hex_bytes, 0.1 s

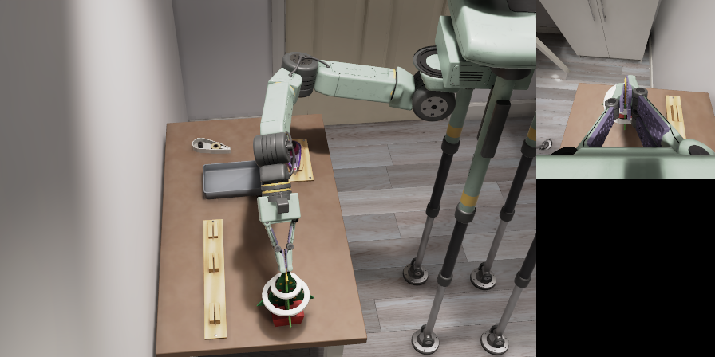R 19 1128 837, 10 68 -73, -99 -1 -15, 2. Base. Camera 2108, -1 72 70, 100 2 0

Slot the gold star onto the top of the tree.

8008008007F980F7FBFFA800800800
